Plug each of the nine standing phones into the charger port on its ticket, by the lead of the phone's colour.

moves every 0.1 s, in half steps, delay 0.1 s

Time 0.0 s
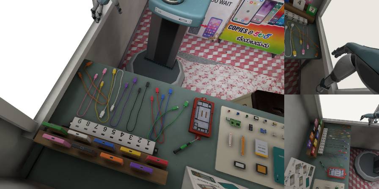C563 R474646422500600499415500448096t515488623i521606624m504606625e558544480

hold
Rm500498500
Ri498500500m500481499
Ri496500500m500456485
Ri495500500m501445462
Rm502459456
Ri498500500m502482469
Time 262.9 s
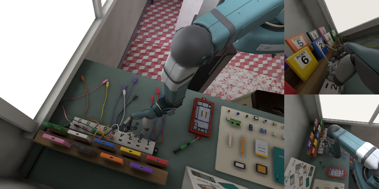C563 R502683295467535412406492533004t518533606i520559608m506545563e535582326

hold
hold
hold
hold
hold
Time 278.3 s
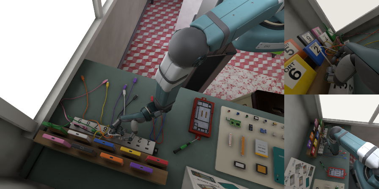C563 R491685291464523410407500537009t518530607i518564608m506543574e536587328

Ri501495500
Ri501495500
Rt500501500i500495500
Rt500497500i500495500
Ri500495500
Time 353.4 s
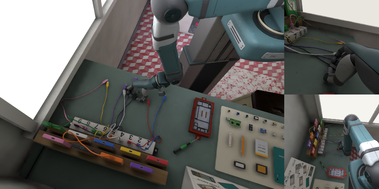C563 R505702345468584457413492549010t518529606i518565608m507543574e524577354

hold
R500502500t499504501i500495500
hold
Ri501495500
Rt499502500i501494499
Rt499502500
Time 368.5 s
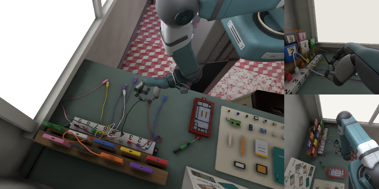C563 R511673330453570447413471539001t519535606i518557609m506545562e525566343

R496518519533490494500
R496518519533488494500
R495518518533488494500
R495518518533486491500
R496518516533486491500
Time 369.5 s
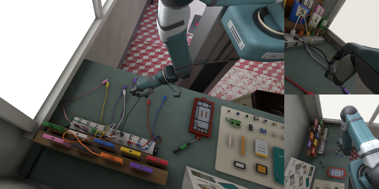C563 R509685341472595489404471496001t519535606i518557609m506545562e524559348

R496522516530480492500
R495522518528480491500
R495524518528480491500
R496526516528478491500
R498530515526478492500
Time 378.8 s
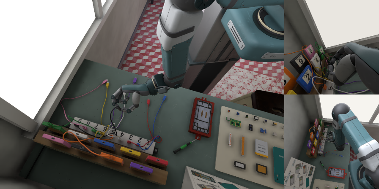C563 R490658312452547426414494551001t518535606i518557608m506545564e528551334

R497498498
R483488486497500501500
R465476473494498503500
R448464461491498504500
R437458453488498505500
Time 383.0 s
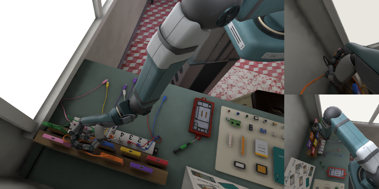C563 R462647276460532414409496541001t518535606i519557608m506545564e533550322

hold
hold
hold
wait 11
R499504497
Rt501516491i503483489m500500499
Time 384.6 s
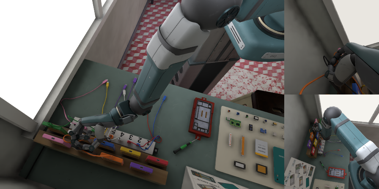C563 R462647276460532414409496541001t519535606i519557608m506545564e533550322

Rt501519489i504481487
Ri504480487
R500504500t502520488
R500506500i504480486
R501508498
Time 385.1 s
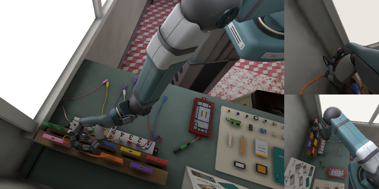C563 R462648276460532414409496541001t519535606i519557609m506545563e533551322

R501510498
R501512498
R503514499
R503516499
R503516499501500498500
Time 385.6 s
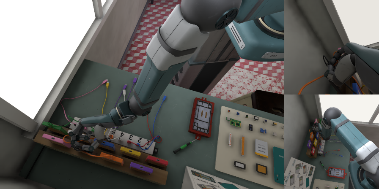C563 R462648276460532414409495541001t520535606i519557609m506545563e533552322

hold
hold
hold
R501506498t500518489i504482487m500500501
R500502500t499510495i502491493m500499505
R500500500t498499500i500502498m500501507
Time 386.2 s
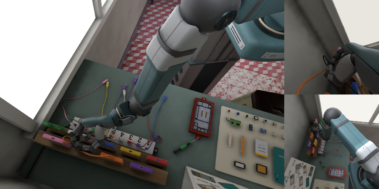C563 R462649276460532414409496541001t519535606i519557609m506544564e533552322

Rt498495502i499506499m500499509
Rt498494502i498507500m500499507
Rt499494502
Rt499496500i500502500
hold
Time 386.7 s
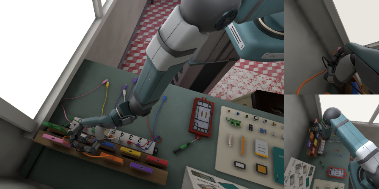C563 R462649276460532414409496541010t518529607i518565608m506543574e533552322

R502500504t499498499i500499500
R510496527500504500500t499499500
R519492552503506499500
R525492577509508496500t500501500
R530494589514510492500t500502500
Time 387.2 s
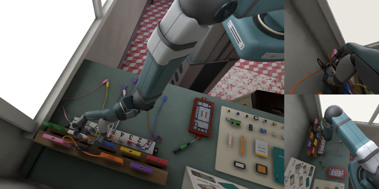C563 R466648286457536417411496544010t517528607i518564608m506543574e532547326

R532498594517510491500
R532504594519510490500t501500500i500501500
R526516595520510489500
R521526593520510489500
R513536590522510490500
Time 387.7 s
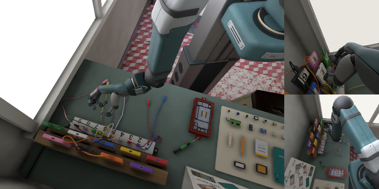C563 R474652314454555431415496553010t518529607i518565608m506543574e530539337

R510546588522508490500
R506552586521508491500
R503556584519508490500t499500500
R501560583519508490500
R497560581519506490500
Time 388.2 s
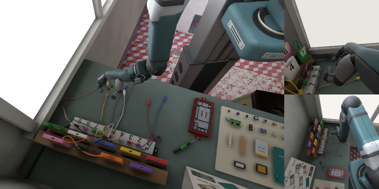C563 R475666334455569444418493557010t517529606i518565608m506543574e526546350

R497560581519506490500
R497560581517506491500
R497564581518506489500
R497564579516504488500
R496564580516504488500
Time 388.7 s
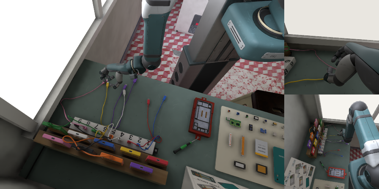C563 R474683356460581458420491560010t517529606i518565608m506543574e524557363

R495560578515504490500
R497550565512504491500
R498536547508502493500
R499518527
hold
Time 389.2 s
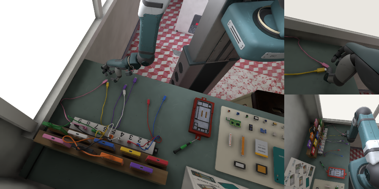C563 R473695370465588467421491561010t517529606i518565608m506543574e524565371

R502500504501500498500
hold
hold
R493508501496502502500
R486516501495504504500
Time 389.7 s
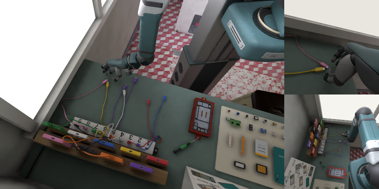C563 R473696371465587467422492562010t517529606i518565608m506543574e524566372

R488522500496504502500
R495524501
R497520501499502502500
R500514500
R500510500
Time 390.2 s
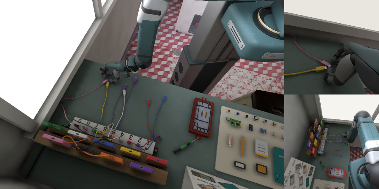C563 R471701371462586466423492563010t517529606i518565608m506543574e524572372

R498508499
R496504495500498500500
R490504490
R486504488500496500500
R486502485t500499501
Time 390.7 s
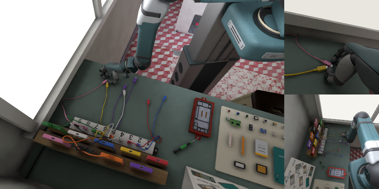C563 R469702369463586465422491562009t517530606i518565608m506543574e524573370

R486502485500496500500
R486504488
R492504493500498500500
Rt500498502
hold
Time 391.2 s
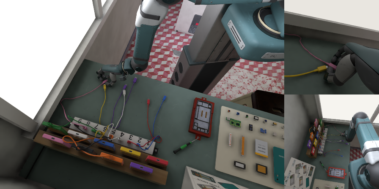C563 R467702366464586464421492561009t518530606i518565608m506543574e524574369

Rt500503502i501495500
Rt500504501
Ri500495500
Rt499502500i500495500
Ri500495500
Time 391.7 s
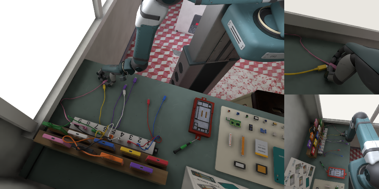C563 R467702366464586464421492561002t519534606i518559608m506543574e524574369

R500502500t499498500i500499499
Rt499499499i500499498m500500499
Rm500500497
Rt499501500i500497499
Ri500498500m500500497
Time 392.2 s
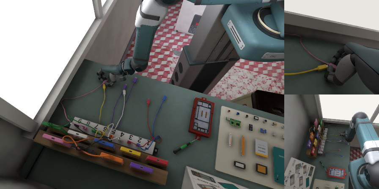C563 R467702366464586464421492561002t518534605i518557607m507543571e524574369

Rm500500497
hold
Rm500501498
R499502502t500502500i501497499
R498502512500502500500t500505498i501494497
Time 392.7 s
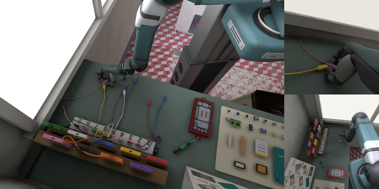C563 R467702366464586465421492561002t519534606i519557608m507544568e524574369

R495502525500504500500t501509496i502490495m500500498
R492502530500506500500t501510495i502490494m500500497
R493502528503504499500t500511495i502489494
R495502518510494494500m500500497
R498504508519482488500t500511495m500501498
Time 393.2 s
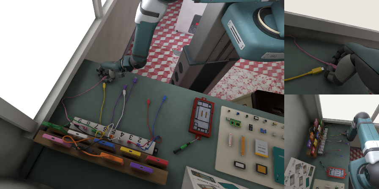C563 R465702372465588468422491561001t519534606i518557608m507544565e524574372

R498504503525476484500m500501498
R499504502525474484500
R498504499526472487500
R500504500525472489500
R500504500525472489500
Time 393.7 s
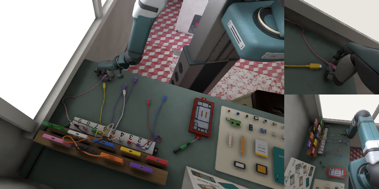C563 R465702373482597483409490539002t520534606i518557608m507545563e524570372

R501504498526472492500
R501504498525470493500
R501504498526470494500
R500504500525470496500
R500504500525472496500
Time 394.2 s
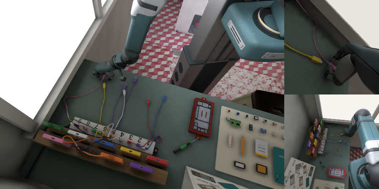C563 R466702374490599502401490512002t519534606i518557608m507545563e524568370

R501504498526472499500
R501504498525470500500
R503504499527470501500
R503504499527472501500
R503504499526472503500
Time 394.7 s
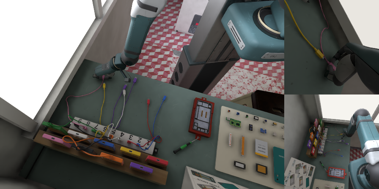C563 R465702374486596524402490481002t519534606i519557608m507545563e524568369

R501506498527472506500
R501506498528472507500
R502506501527474509500
R502506501529474510500
R503506499528476511500
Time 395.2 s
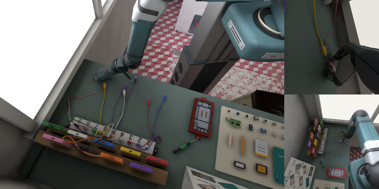C563 R465701375473587540410491458002t519535606i518557608m507545563e524570367

R503506499529476514500
R503506499527478513500
R500506500518486508500
hold
hold
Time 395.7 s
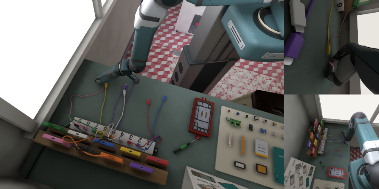C563 R465701375459576550417493444002t518535606i518557608m507545563e524574366

hold
hold
R498480492497500501500
R497456482492502502500
R496448475484508504500t501509495i502490494
R498454471474514506500t501506497i501493496
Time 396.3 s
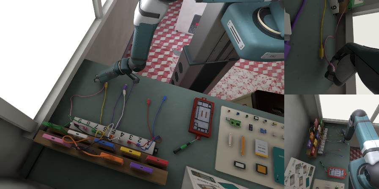C563 R464693371460580545416486448002t518534606i518557608m507545563e523567365

R498462471468516507500t501505498i501494497
R497468473468518507500
R497472473468516507500
R499476474467516506500
R499478474468516505500
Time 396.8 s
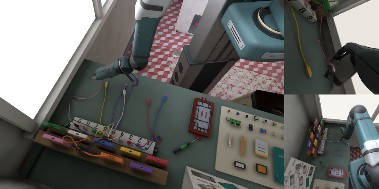C563 R463685363460588525410468470002t518534606i518557608m507545563e523560362

R499478474468516505500
R500478475467516506500
R501476473467516506500
R501478473468514505500
R502478471468514505500
